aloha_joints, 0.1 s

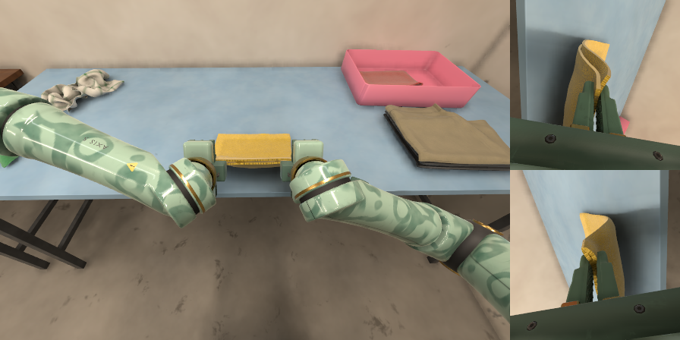R joints 56 26 -63 132 52 -133 24, 504 -94 131, 81 -1 -59, -59 -2 -81, 7. L joints 109 27 -116 132 63 -110 61, 507 100 129, 81 2 -58, 58 0 81, 5. Torso joints 256. Base. Head 0 50. Camera 178 0 486, 64 0 -77, 0 -100 0
[1.897, 0.477, -2.026, 2.301, 1.104, -1.911, 1.062, 0.05, 0.971, 0.451, -1.100, 2.302, 0.900, -2.318, 0.427, 0.06, 0.256, 0.000, 0.000, 0.000, -0.002, 0.872]

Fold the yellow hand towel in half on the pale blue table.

[1.988, 0.507, -1.945, 2.301, 1.273, -1.839, 0.960, 0.00, 0.982, 0.358, -0.949, 2.301, 1.191, -2.586, 0.511, 0.05, 0.257, 0.000, 0.000, 0.000, -0.002, 0.872]
